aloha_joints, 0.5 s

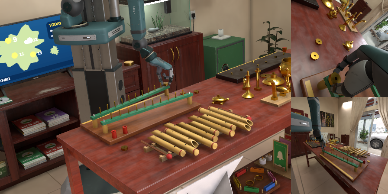R joints -91 57 123 -38 0, 40 452 873, 0 0 -100, -1 100 0, 9, tips 9 29 125, 21 63 126, 7 44 73. Torso joints 801. Base. Camera 1891 1069 1551, -87 -34 -36, -33 94 -10
[-1.581, 0.998, 2.154, -0.655, 0.000, 0.10, 0.009, 0.029, 0.125, 0.021, 0.063, 0.126, 0.007, 0.044, 0.073, 0.801, 0.000, 0.000, 0.000]

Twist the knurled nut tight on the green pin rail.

[-1.580, 0.998, 2.154, -0.654, -0.001, 0.19, 0.017, 0.022, 0.125, 0.014, 0.069, 0.126, 0.007, 0.044, 0.073, 0.801, 0.000, 0.000, 0.000]
